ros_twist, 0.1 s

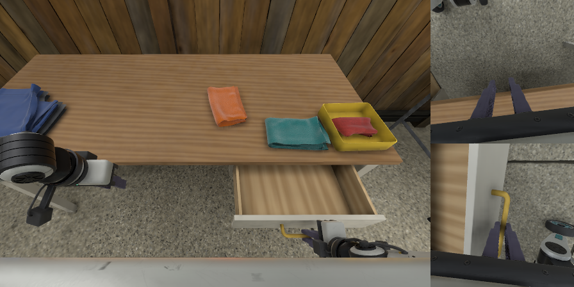R 249 -303 674, 35 1 -94, -94 -1 -35, 12. L 351 283 861, 25 0 -97, -1 100 0, 31. Base. Head 0 55. Camera 143 0 1350, 58 0 -81, 0 -100 0

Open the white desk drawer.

right_twist: {linear: {x: -0.031, y: 0.000, z: 0.000}, angular: {x: -0.01, y: 0.05, z: -0.02}}
right_gripper: {position: 0.007}
left_twist: {linear: {x: 0.000, y: 0.000, z: 0.000}, angular: {x: 0.00, y: 0.00, z: 0.00}}
left_gripper: {position: 0.031}
cmd_vel: {linear: {x: 0.000, y: 0.000}, angular: {z: 0.00}}
head: {pan: 0.00, tilt: 0.00}
